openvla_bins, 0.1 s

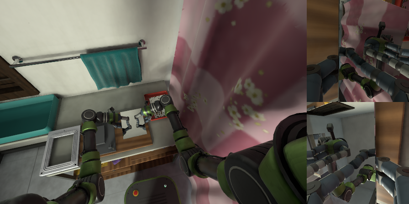R -90 127 882, -50 60 63, 83 13 54, 19, tips 0 -15 143, 12 21 146, -12 21 146. L -181 144 868, 50 40 77, 83 -46 -30, 15, tips 0 13 141, 12 -19 145, -12 -18 145. Base. Head -11 54. Camera 1662, 0 -58 -81

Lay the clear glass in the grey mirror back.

129 128 128 128 128 128 35 128 128 128 128 128 128 128 128 128 129 128 128 128 128 128 32 128 129 129 128 127 128 128 127 129 128 131 129 128 128
